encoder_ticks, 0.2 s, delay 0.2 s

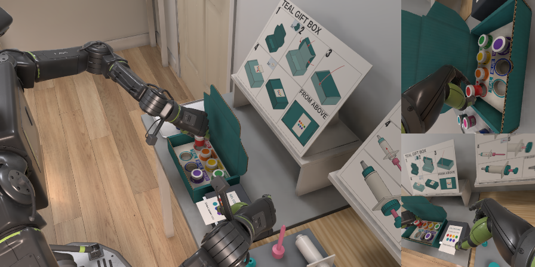R joints 30 69 -15 99 100 -56 32, 509 -318 226, 5 74 -67, 100 -8 -1, 64, tips 15 -6 124, 16 101 125, 6 44 74, -10 40 66, -21 39 59. L joints 71 28 -85 102 28 -73 30, 552 73 74, 32 38 -87, -77 64 0, 17, tips 15 -25 124, 15 -68 126, 7 -45 63, -10 -43 56, -22 -42 51. Torso joints 357. Base. Camera 227 -794 951, 26 68 -68, 93 -36 -1
2389,2835,1873,3171,3189,1408,2408,64,15,-6,124,16,101,125,6,44,74,-10,40,66,-21,39,59,2850,2368,1084,3208,2372,1216,2389,17,15,-25,124,15,-68,126,7,-45,63,-10,-43,56,-22,-42,51,357,0,0,2048

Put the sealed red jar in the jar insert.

2389,2835,1873,3170,3189,1408,2408,64,15,-7,124,16,100,125,6,44,74,-10,40,66,-21,39,59,2843,2370,1082,3210,2360,1220,2395,1,15,-35,121,16,-57,123,7,-45,63,-10,-43,55,-22,-42,51,357,0,0,2048
